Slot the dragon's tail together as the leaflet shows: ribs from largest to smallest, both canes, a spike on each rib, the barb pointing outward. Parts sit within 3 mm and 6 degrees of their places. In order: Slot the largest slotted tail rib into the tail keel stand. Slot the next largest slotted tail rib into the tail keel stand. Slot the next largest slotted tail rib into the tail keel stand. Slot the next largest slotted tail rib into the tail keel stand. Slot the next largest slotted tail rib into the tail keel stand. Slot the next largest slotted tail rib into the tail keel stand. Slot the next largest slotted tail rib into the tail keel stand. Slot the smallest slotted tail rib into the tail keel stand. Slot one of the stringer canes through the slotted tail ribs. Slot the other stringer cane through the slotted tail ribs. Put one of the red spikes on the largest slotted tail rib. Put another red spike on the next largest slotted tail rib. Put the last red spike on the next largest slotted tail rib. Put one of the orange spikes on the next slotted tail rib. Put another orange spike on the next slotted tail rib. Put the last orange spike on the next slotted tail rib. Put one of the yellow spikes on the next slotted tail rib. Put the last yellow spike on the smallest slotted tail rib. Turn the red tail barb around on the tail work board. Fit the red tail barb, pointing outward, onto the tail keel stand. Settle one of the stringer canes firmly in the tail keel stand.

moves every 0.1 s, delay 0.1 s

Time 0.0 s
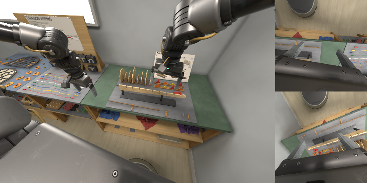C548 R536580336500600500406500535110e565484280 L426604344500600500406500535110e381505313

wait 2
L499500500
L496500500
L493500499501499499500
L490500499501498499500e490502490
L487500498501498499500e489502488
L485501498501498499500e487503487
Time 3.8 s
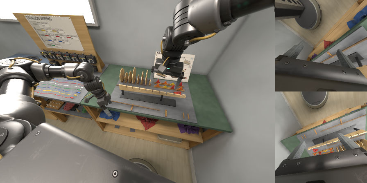C548 R536580336500600500406500535110e565483279 L456637337524596486481519596110e383553331

R500500499 L496492513507513508500e520476514
L495492513507511508500e519476512
L494492513506510507500e517477509
L494491513506509506500e513478506
L493492511505507506500e512482505
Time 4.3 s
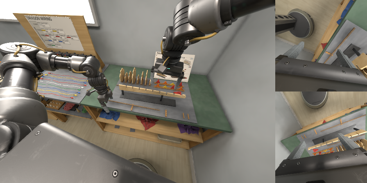C548 R536580336500600500406500535110e565483280 L454634343510599493501507600110e392542337

L493492509504506506500e509484504
L494493508503504505500e507486503
L495496506502503503500e505490501
L497496504502502502500
hold
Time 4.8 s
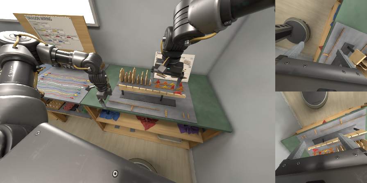C548 R536580336500600500406500535110e565483280 L451630348501600499511501599110e396535339

hold
L500500500
hold
hold
B503500499
B513500498
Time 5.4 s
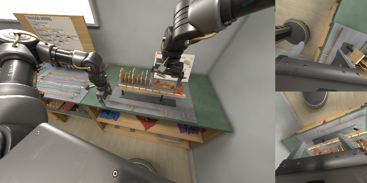C548 R536580336500600500406500535110e565483280 L450630348500600500512500599110e397534339

B527500496
B540500494
B550500492
B557499490
B560499490
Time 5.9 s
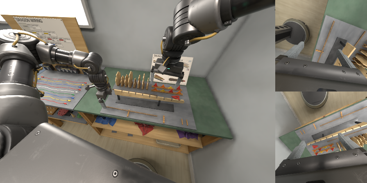C548 R536580336500600500406500535110e564483277 L450630349500600500511500599110e395534335

B559500492
B554500493
B545500492
B534500494
B520500497
